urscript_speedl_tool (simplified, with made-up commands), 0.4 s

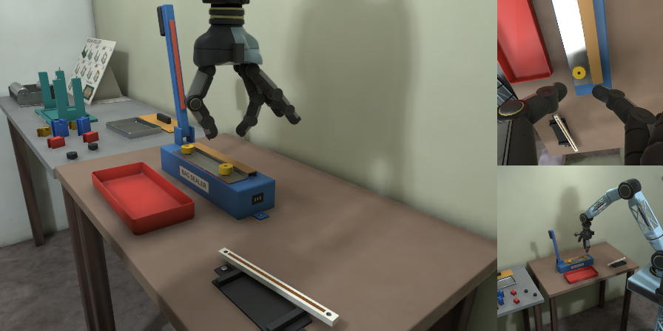R -38 191 698, -1 100 0, 92 1 38, 36, tips 0 -31 176, 30 124 157, 0 28 178, -30 124 157. Camera 355, 0 36 93, 100 -1 0

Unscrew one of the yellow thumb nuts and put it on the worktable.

speedl(in_tool([0.001, 0.000, 0.051, 0.01, 0.01, 1.66]), a=5)
rq_move(193)
set_thumb([0.000, 0.000, 0.000])
set_index([0.000, 0.000, 0.000])
set_middle([0.000, 0.000, 0.000])
set_ring([0.000, 0.000, 0.000])
